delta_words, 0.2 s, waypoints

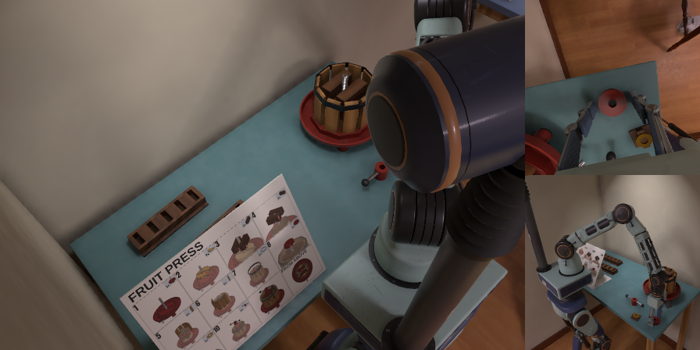R 409 1117 872, 1 100 0, 70 0 -71, 74. Base. Camera 1919, -5 82 57, 100 7 0

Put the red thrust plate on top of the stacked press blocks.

R left 1 close 40 B500500500
